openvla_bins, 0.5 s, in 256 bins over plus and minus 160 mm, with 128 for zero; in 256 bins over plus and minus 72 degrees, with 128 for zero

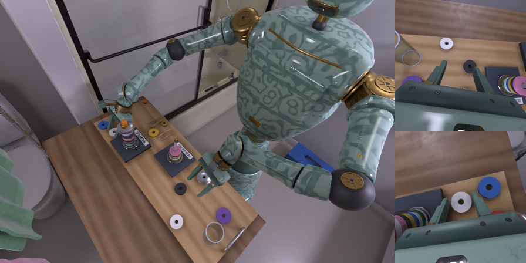R -382 -3 860, -48 76 43, -66 -64 39, 55. L -5 194 676, -65 69 33, -51 -71 48, 62. Base. Camera 1597, 11 -59 -80

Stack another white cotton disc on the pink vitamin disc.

128 128 128 128 128 128 127 129 136 123 129 127 127 144 128 128 128
